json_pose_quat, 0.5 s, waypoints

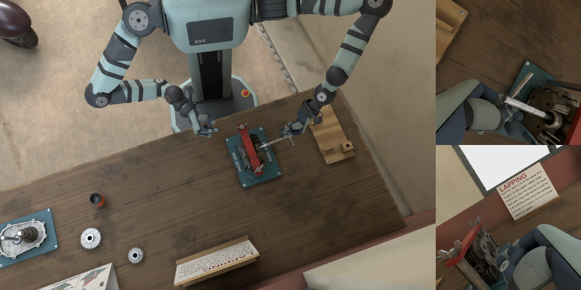R 378 -15 101, 28 94 -17, 96 -29 -1, 0, tips 17 37 67, 15 40 104, 5 37 62, -8 34 55. L 432 200 121, 18 -94 -28, -27 -32 91, 0, tips 13 -52 97, 18 -36 103, 4 -24 95, -9 -37 46. Base. Camera 834 -45 1335, -31 2 -95, 13 99 -2
{"right": {"position": [0.378, -0.015, 0.101], "rotation": [0.389, -0.616, -0.453, -0.514], "gripper": 0.000, "thumb": [0.017, 0.037, 0.067], "index": [0.015, 0.040, 0.104], "middle": [0.005, 0.037, 0.062], "ring": [-0.008, 0.034, 0.055]}, "left": {"position": [0.432, 0.200, 0.121], "rotation": [0.578, 0.799, -0.057, 0.152], "gripper": 0.000, "thumb": [0.013, -0.052, 0.097], "index": [0.018, -0.036, 0.103], "middle": [0.004, -0.024, 0.095], "ring": [-0.009, -0.037, 0.046]}, "base": [0.000, 0.000, 0.000]}

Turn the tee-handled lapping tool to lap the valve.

{"right": {"position": [0.378, -0.014, 0.100], "rotation": [0.386, -0.617, -0.457, -0.511], "thumb": [0.018, 0.037, 0.068]}, "left": {"position": [0.441, 0.203, 0.133], "rotation": [0.563, 0.693, 0.405, -0.195], "thumb": [0.020, -0.072, 0.081], "index": [0.014, -0.021, 0.094], "middle": [0.003, -0.023, 0.093], "ring": [-0.009, -0.036, 0.047]}, "base": [0.000, 0.000, -0.001]}
